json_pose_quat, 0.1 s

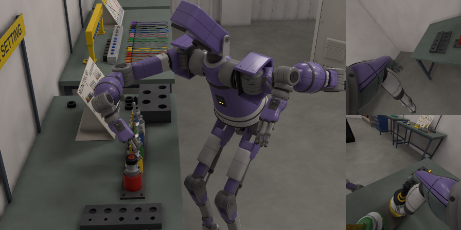R 539 -74 154, -37 -9 -92, 21 96 -18, 46, tips 15 16 125, 24 77 126, 7 78 125, -10 42 60. L 335 429 322, 0 0 -100, -99 -17 0, 96, tips 15 12 123, 21 -106 124, 4 -106 125, -13 -107 122. Base. Camera 1569 1148 1217, -62 -60 -50, -69 73 -1
{"right": {"position": [0.539, -0.074, 0.154], "rotation": [0.182, -0.120, -0.974, 0.068], "gripper": 0.046, "thumb": [0.015, 0.016, 0.125], "index": [0.024, 0.077, 0.126], "middle": [0.007, 0.078, 0.125], "ring": [-0.010, 0.042, 0.060]}, "left": {"position": [0.335, 0.429, 0.322], "rotation": [0.001, -0.765, 0.644, -0.002], "gripper": 0.096, "thumb": [0.015, 0.012, 0.123], "index": [0.021, -0.106, 0.124], "middle": [0.004, -0.106, 0.125], "ring": [-0.013, -0.107, 0.122]}, "base": [0.000, 0.000, 0.000]}

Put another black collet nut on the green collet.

{"right": {"position": [0.540, -0.075, 0.153], "rotation": [0.191, -0.296, -0.935, 0.035], "gripper": 0.031, "thumb": [0.016, 0.020, 0.124], "index": [0.024, 0.074, 0.125], "middle": [0.006, 0.074, 0.125], "ring": [-0.010, 0.041, 0.060]}}
